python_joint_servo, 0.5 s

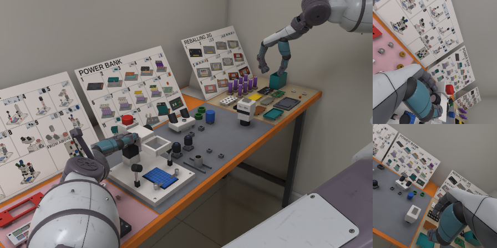R joints 104 83 -73 121 66 -63 42, 654 -421 224, 0 0 -100, 100 1 0, 41, tips 22 27 153, 30 89 155, 6 89 154. L joints 73 58 -59 96 128 -23 46, 789 174 141, 4 -100 -2, -88 -4 48, 41, tips 22 -27 153, 30 -88 155, 6 -88 154. Torso joints 406. Base. Camera 129 645 608, 59 -66 -47, -75 -66 -2
right.servo_j([1.815, 1.456, -1.277, 2.113, 1.144, -1.104, 0.740])
right.gripper.move(0.041)
right.move_thumb(0.022, 0.027, 0.153)
right.move_index(0.030, 0.089, 0.155)
right.move_middle(0.006, 0.089, 0.154)
left.servo_j([1.279, 1.008, -1.032, 1.671, 2.242, -0.401, 0.802])
left.gripper.move(0.041)
left.move_thumb(0.022, -0.027, 0.153)
left.move_index(0.030, -0.088, 0.155)
left.move_middle(0.006, -0.088, 0.154)
torso.move(0.406)
base.move(0.000, 0.000, 0.000)

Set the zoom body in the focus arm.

right.servo_j([1.807, 1.436, -1.280, 2.108, 1.128, -1.101, 0.748])
right.gripper.move(0.053)
right.move_thumb(0.022, 0.020, 0.153)
right.move_index(0.030, 0.096, 0.155)
right.move_middle(0.006, 0.096, 0.154)
left.servo_j([1.254, 1.018, -0.997, 1.659, 2.265, -0.428, 0.773])
left.gripper.move(0.046)
left.move_thumb(0.021, -0.023, 0.153)
left.move_index(0.030, -0.089, 0.155)
left.move_middle(0.006, -0.089, 0.154)
